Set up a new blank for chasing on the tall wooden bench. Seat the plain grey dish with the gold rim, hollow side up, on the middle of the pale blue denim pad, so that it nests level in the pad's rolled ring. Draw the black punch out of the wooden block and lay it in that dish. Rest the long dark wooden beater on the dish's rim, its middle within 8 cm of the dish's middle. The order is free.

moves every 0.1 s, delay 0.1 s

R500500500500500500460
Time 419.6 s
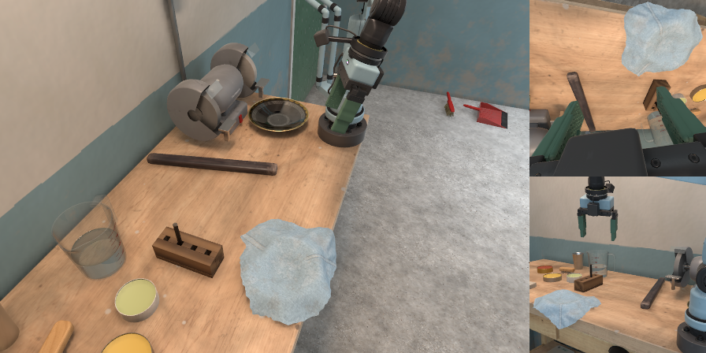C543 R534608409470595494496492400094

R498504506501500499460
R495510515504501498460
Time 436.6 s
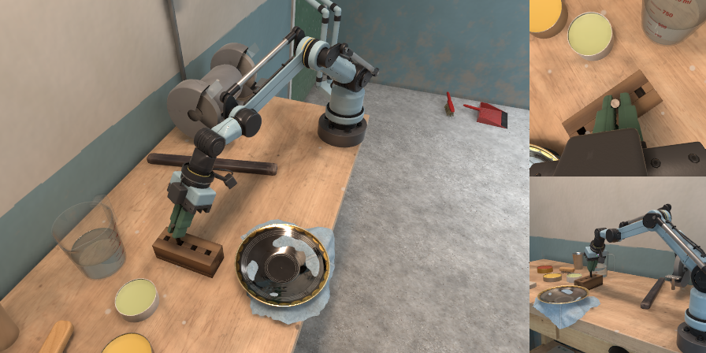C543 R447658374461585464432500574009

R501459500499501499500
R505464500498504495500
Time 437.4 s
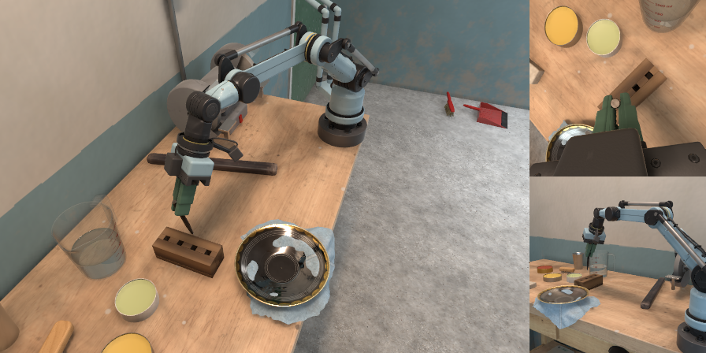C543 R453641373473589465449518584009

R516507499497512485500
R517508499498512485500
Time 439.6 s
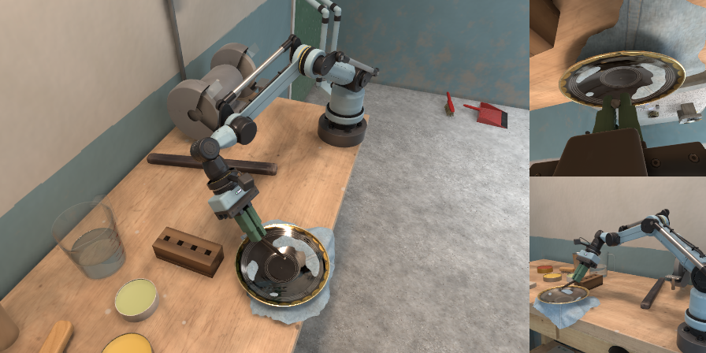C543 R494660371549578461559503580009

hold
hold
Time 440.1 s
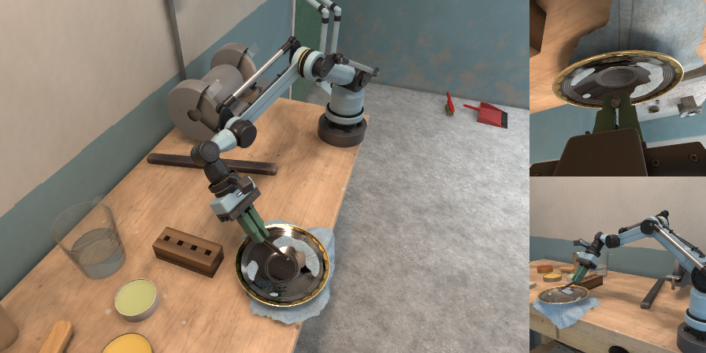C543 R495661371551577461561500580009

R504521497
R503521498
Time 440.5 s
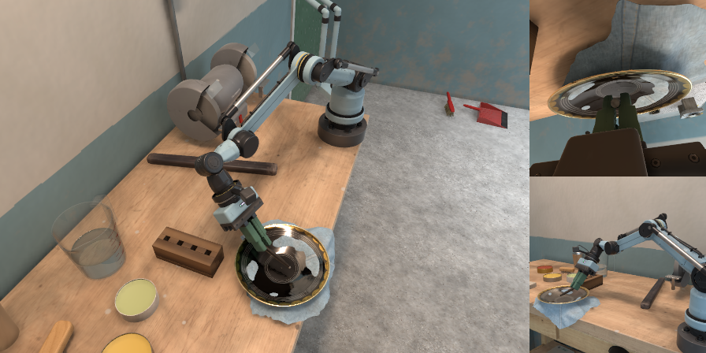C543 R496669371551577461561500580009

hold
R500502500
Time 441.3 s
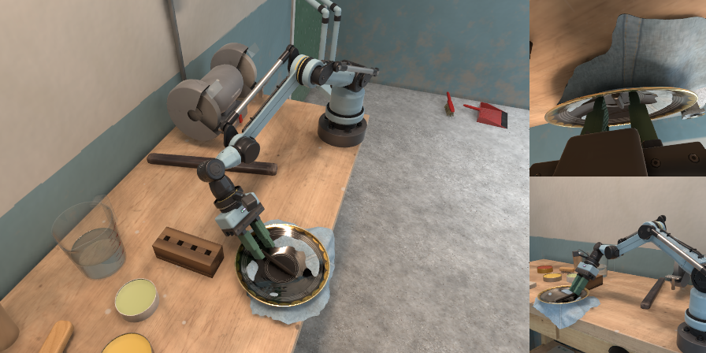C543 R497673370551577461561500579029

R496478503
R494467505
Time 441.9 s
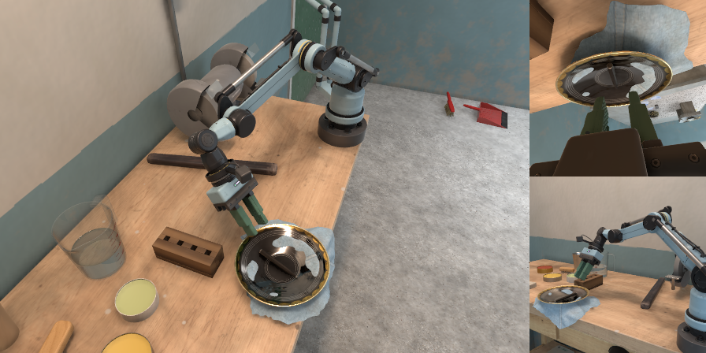C543 R492657377547581465559501581029

R483503540509492515500
R484507541508492515500
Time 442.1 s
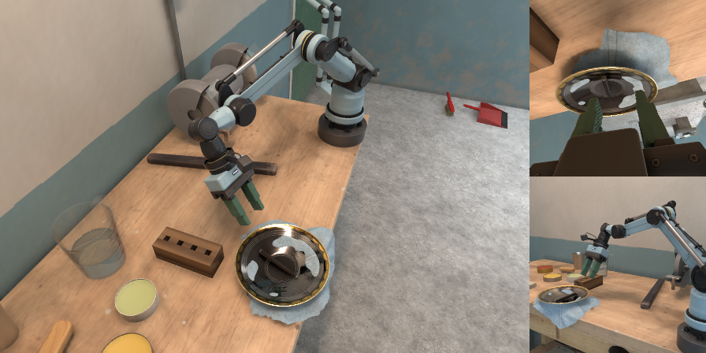C543 R489656385541587472554501584051

R484507541508493515500
R483507541509493515500
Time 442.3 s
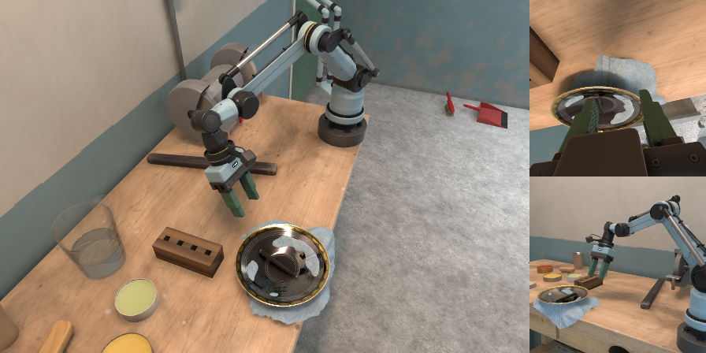C543 R486658394532592479550502587054

R483507541510492515500
R483506540509492515500
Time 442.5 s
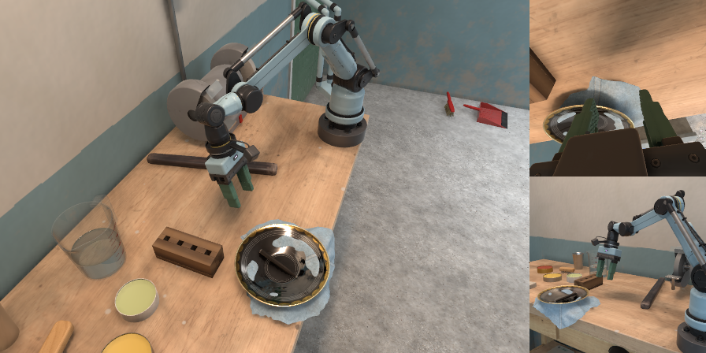C543 R482659403523596487545502589054

R483505539509493515500
R483505540509493515500
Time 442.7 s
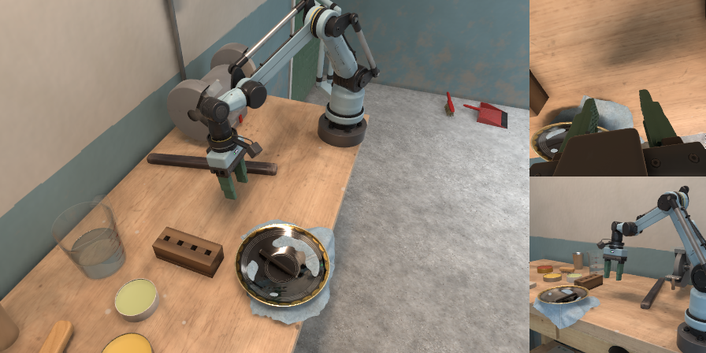C543 R479660411513599494540501592054

R483505540509493515500
R483505540509493515500
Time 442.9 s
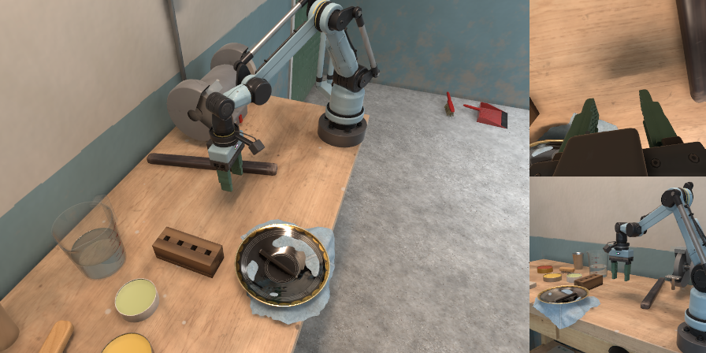C543 R475661420502600501535499594054

R483505539509492515500
R483504540509492515500
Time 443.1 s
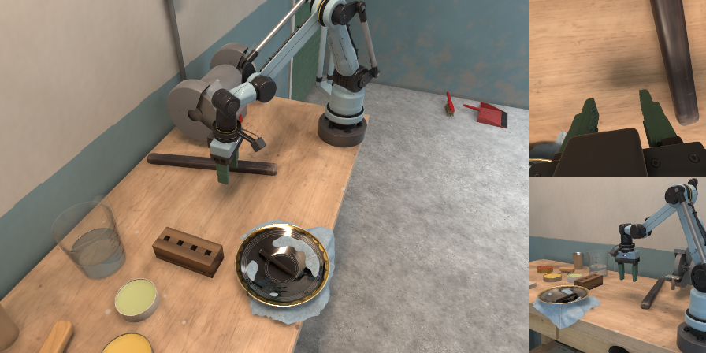C543 R472662428491599507530496595054

R484504539509493515500
R484504538508493515500
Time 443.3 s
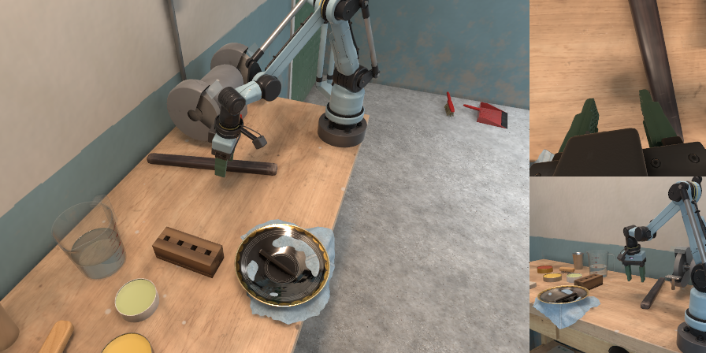C543 R468663436480597512525493597054

R485503534507494513500
R488502526506495510500
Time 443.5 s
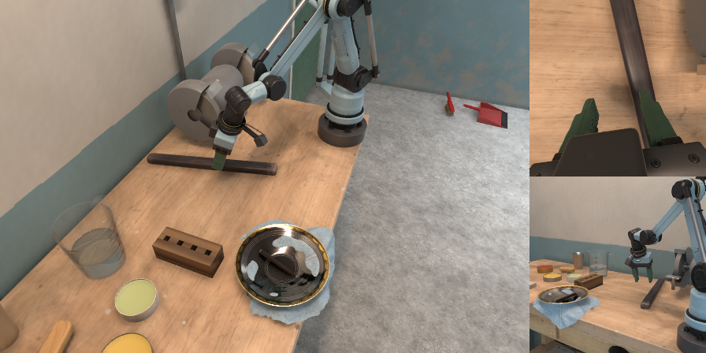C543 R465664444469594516521490597054

R492501518505497507500
R496500509
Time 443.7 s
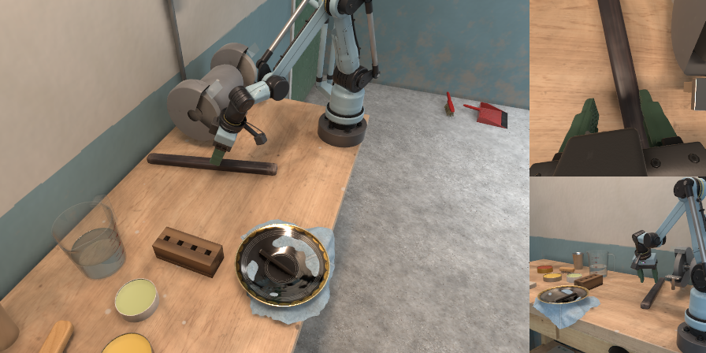C543 R463665449463591519519487597054

hold
R500500500500500500500
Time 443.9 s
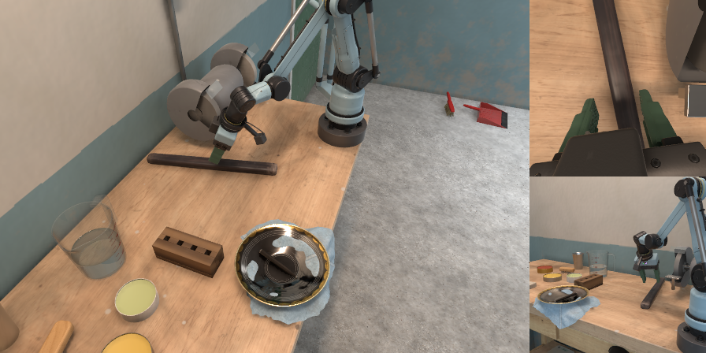C543 R462665451461590520518486597054

hold
R500502500
R497509503
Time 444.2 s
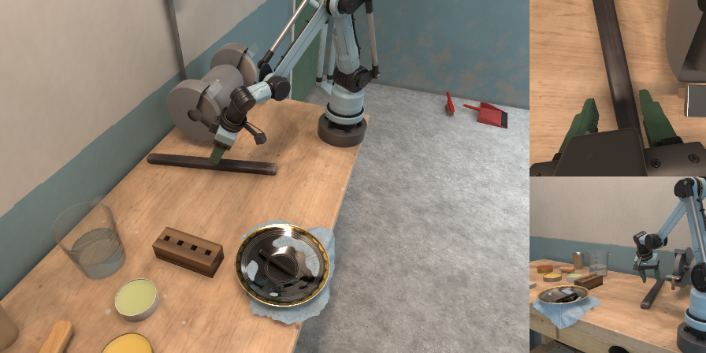C543 R462665451461590520518486597054

R493517506
R489523507
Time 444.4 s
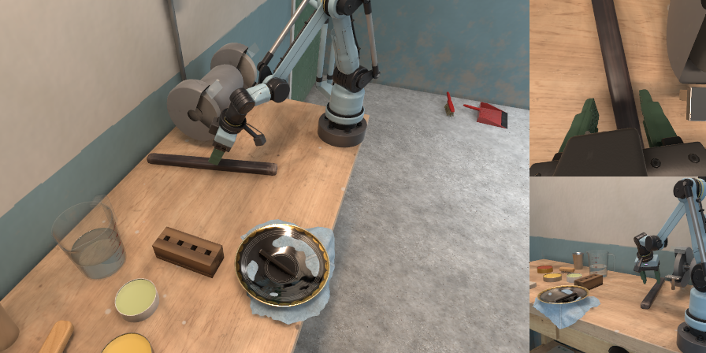C543 R461667452461590520518486597054

R489526507
R491522506
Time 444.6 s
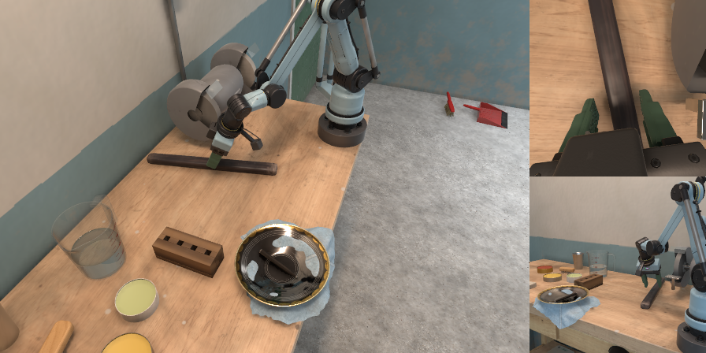C543 R459672453461590520518486597054

R493517504
R496509502
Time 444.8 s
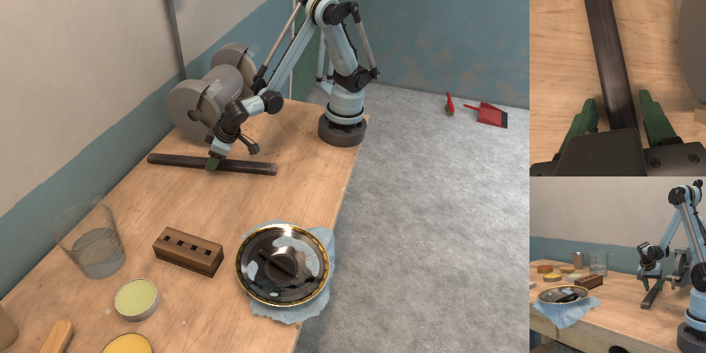C543 R457677454461590520518486597054

hold
hold
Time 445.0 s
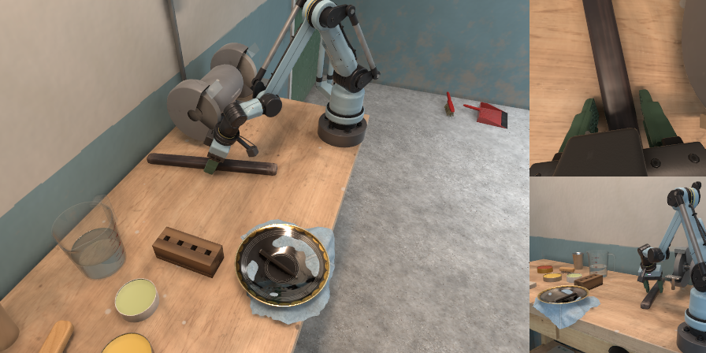C543 R457678455461590520518486597054

R500500500500500500460
R500500500500500500460
R500500500500500500460
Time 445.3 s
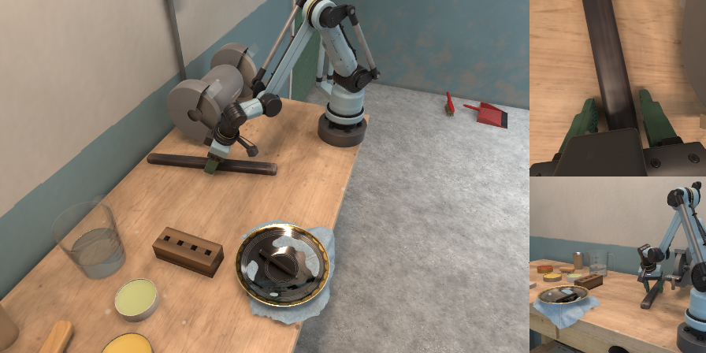C543 R457678455461590520518486597054

R500500500500500500460
R500500500500500500463
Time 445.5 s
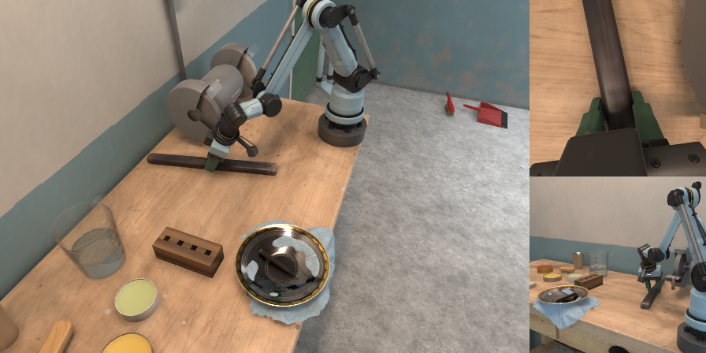C543 R457678455461590520518486597035

hold
hold
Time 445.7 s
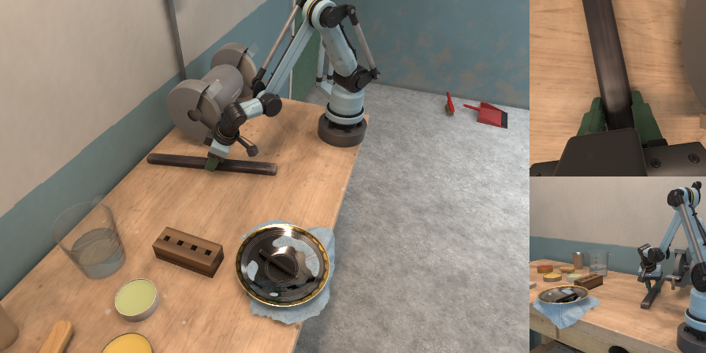C543 R457678455461590520518486597035

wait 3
R501490497
R503479493
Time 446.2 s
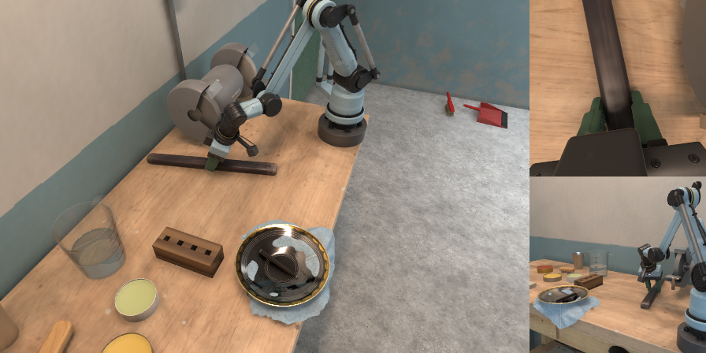C543 R457678455461590520518486597035

R506469488500499500500
R509462482500497500500
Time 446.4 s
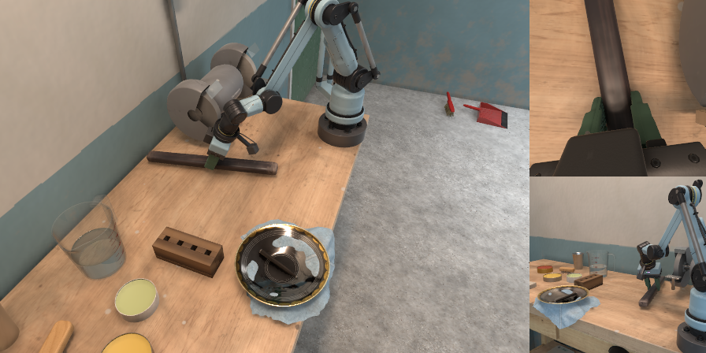C543 R457674453461590520518486597033

R514465471499493500500
R519472462499488500500
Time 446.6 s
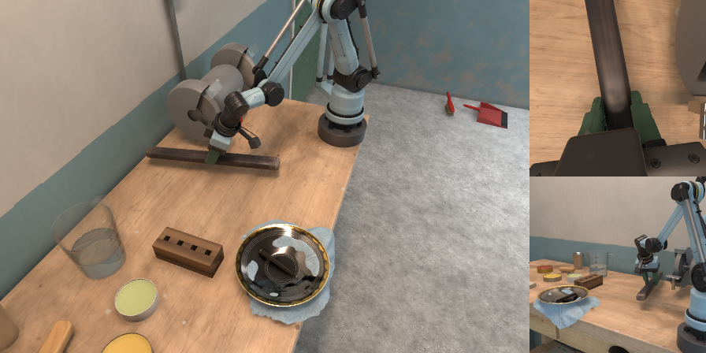C543 R459667450461590519516487598033

R523480455498484500500
R526484452498483499500
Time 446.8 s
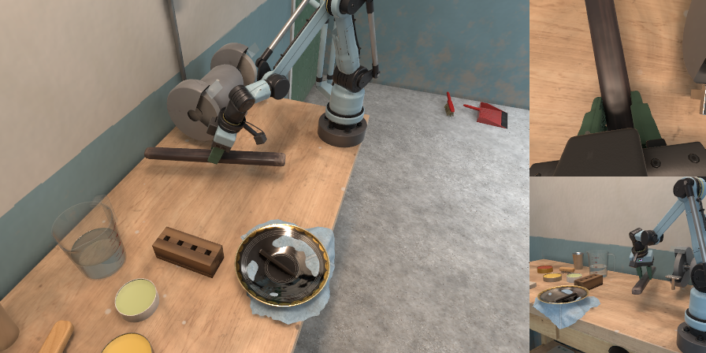C543 R463660442460590515508487599033

R527487451498482499500
R527488450497482499500
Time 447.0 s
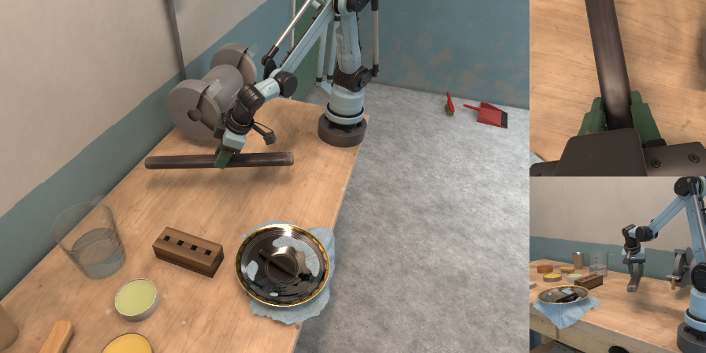C543 R468657432459591509496489599033

R527491450497482499500
R528494450497482499500
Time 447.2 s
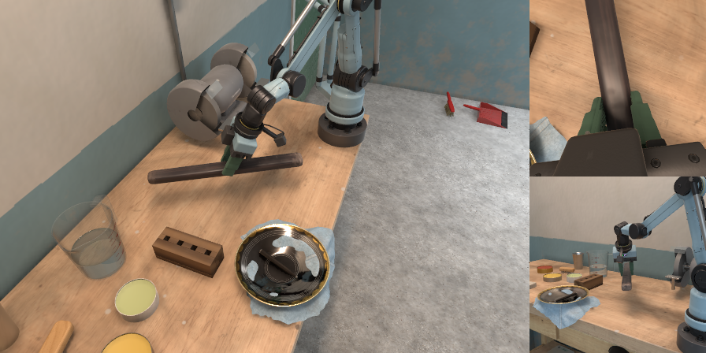C543 R473655421458591502483490598033

R528496449497481499500
R529499449497481499500
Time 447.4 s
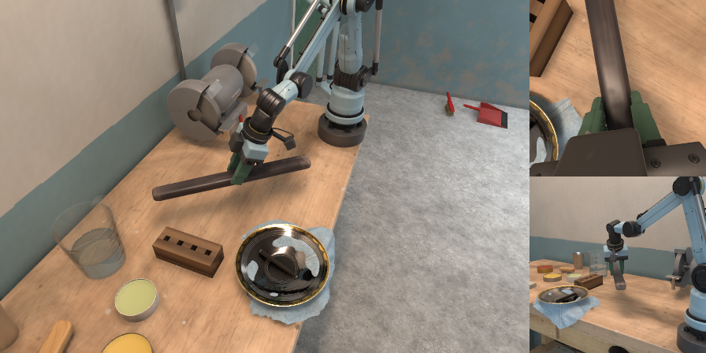C543 R479653411459591495470492595033

R528501450498481499500
R529504450498481499500
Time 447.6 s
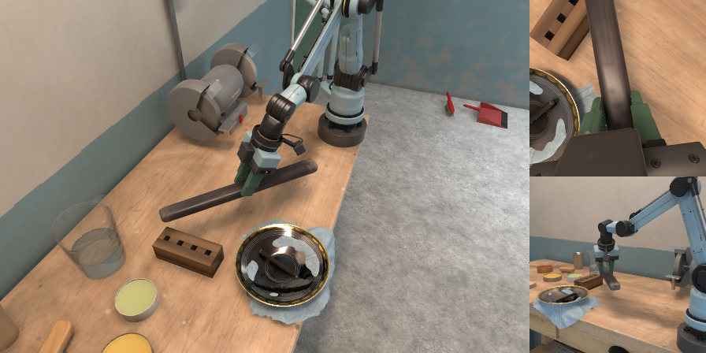C543 R485653400461591487457494590033

R528507451497482499500
R528508450497482499500
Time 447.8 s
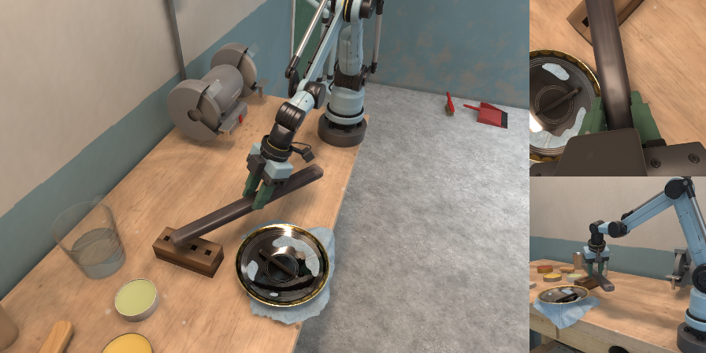C543 R491654390464591481445496583033

R527508452497483499500
R525508457498484500500
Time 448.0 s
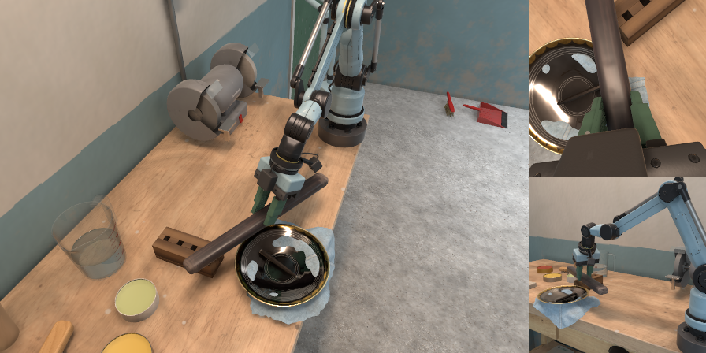C543 R497656379468591475434498575033

R520506467498487500500
R514504477498491500500
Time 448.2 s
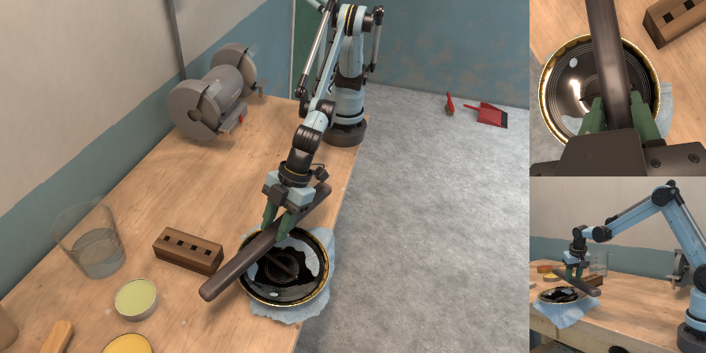C543 R502658370471591470426499567033

R506501489499496499500
R502500496
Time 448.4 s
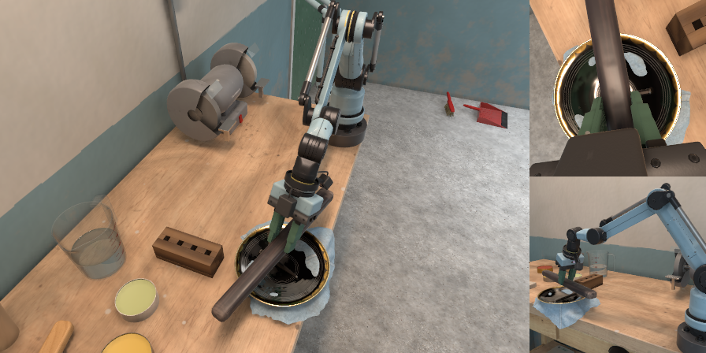C543 R505659364474591467421500562033

hold
hold
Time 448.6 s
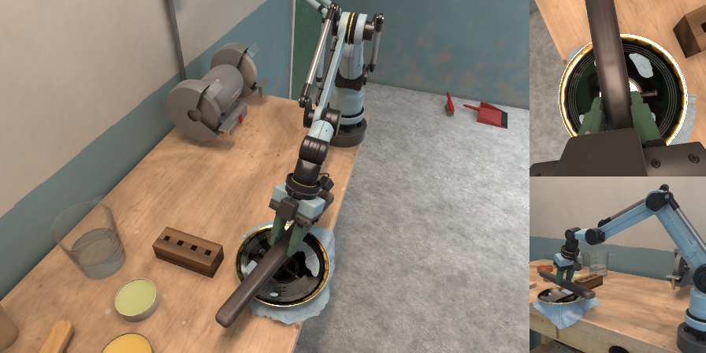C543 R506659363475591466421500561033

R500506501
R500512501
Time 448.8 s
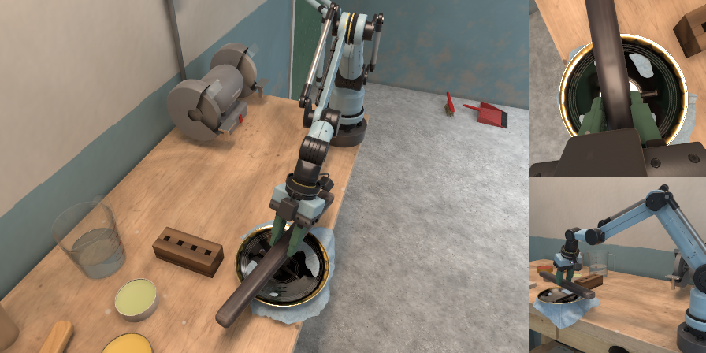C543 R506659363475591466421500561033

R499515500
R499515500
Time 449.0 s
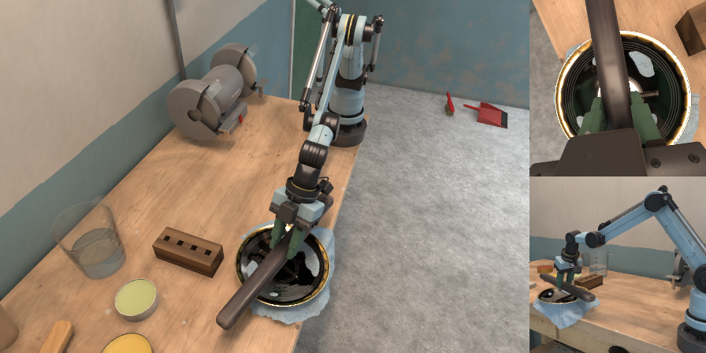C543 R506663363475591466421500561033

R500513500
R500510500500500500529
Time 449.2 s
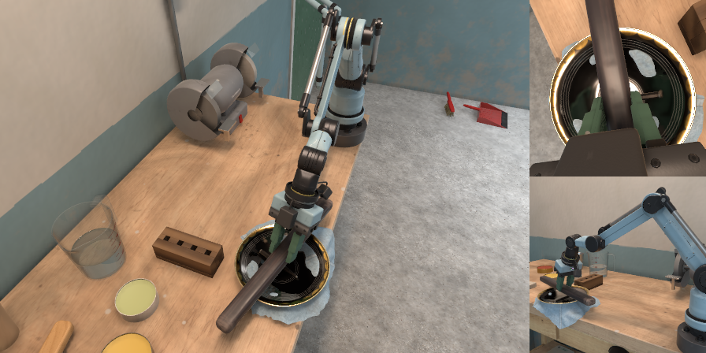C543 R505666363475591466421500561033

R500505500
hold
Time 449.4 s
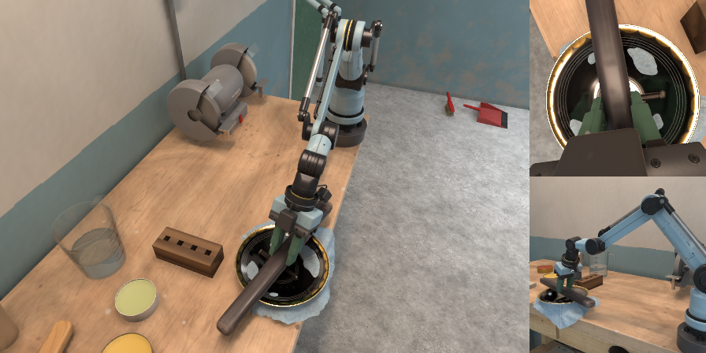C543 R505667363474591466421500561033

hold
hold
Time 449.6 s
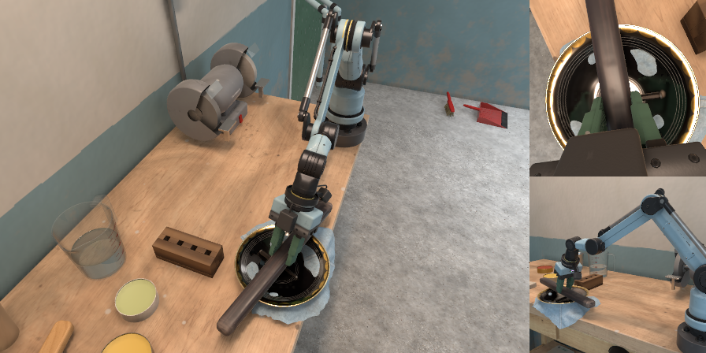C543 R506667363474591466421500561034

hold
hold
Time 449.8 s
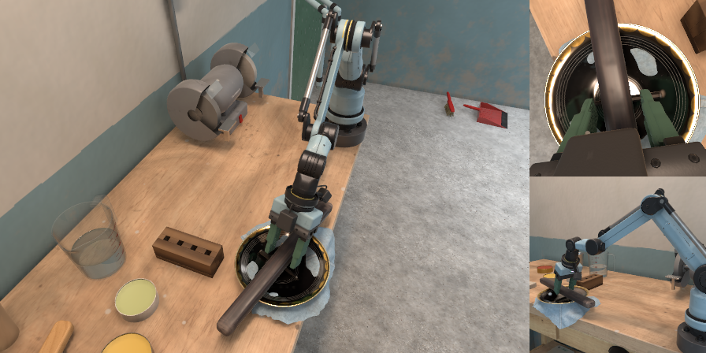C543 R505668363475591466421500561062

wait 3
R501491501
R503481503
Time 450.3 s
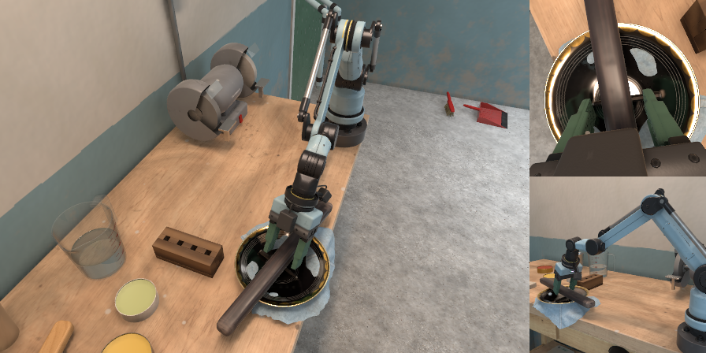C543 R505668363475591466421500561062

R505470506
R506463509500500500532
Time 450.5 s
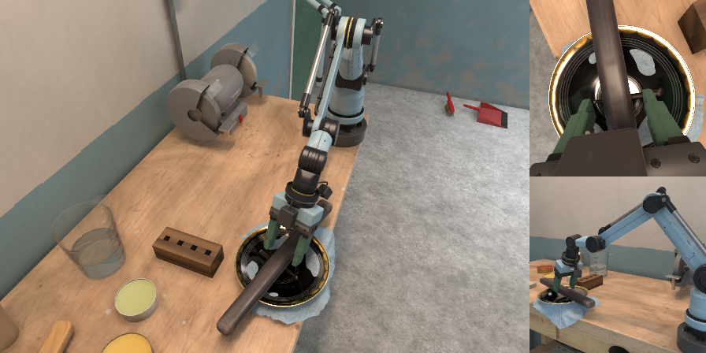C543 R506664364475591466421500561062

R507459516
R508460522
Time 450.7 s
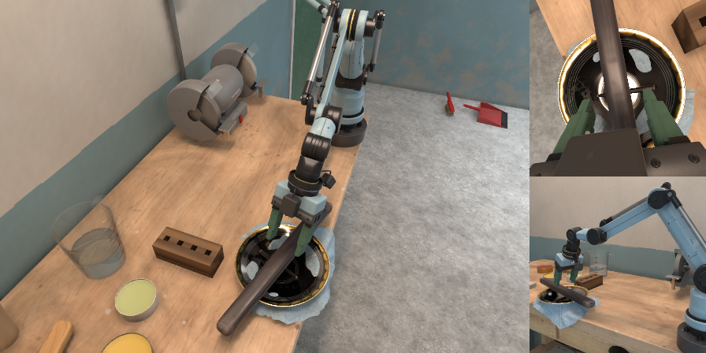C543 R507656365475591466421500561062

R509463526
R509469526
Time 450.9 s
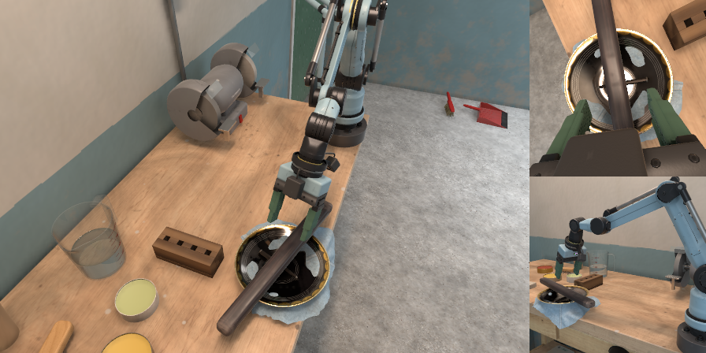C543 R509648370475591466421500561079

R507477521
R505484514
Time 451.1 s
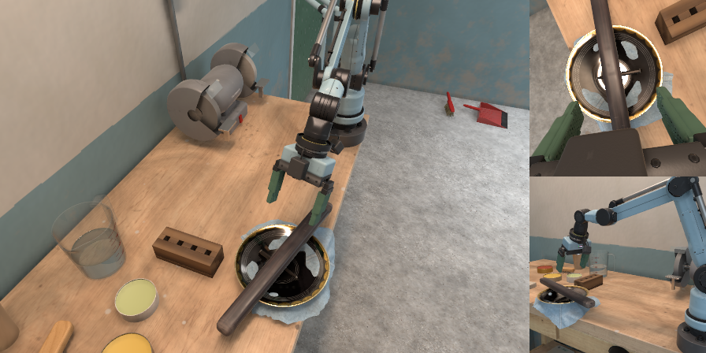C543 R511641375475591466421500561094

R502492507
hold
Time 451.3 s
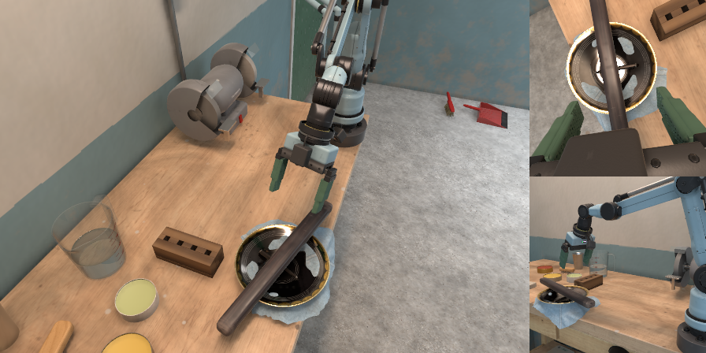C543 R512637379475591466421500561094

hold
hold
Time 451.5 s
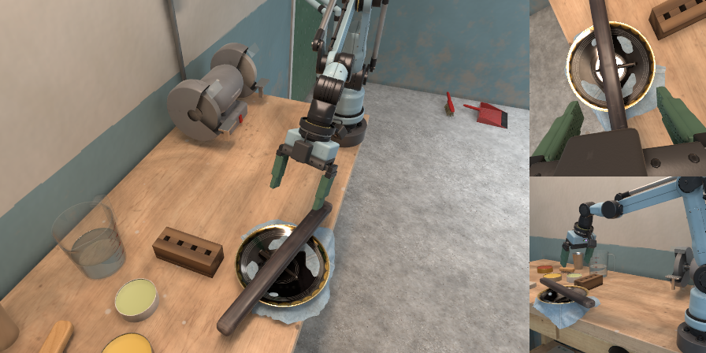C543 R512637379475591466421500561094

hold
hold
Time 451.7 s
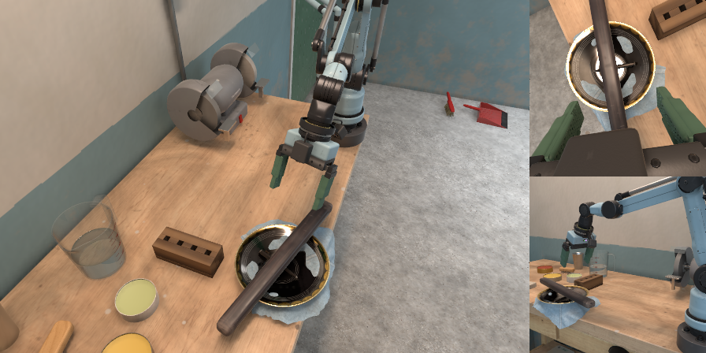C543 R512637379475591466421500561094

hold
hold
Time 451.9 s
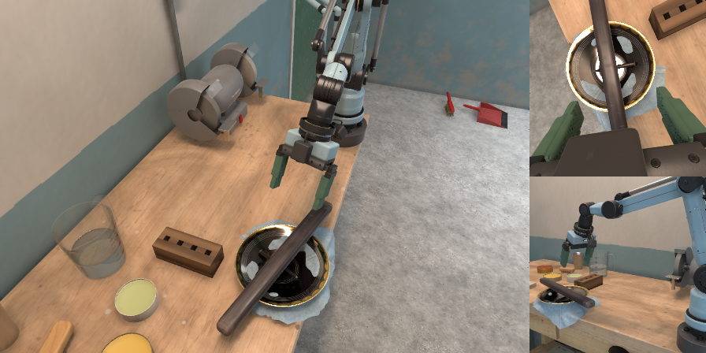C543 R512637379475591466421500561094

hold
hold
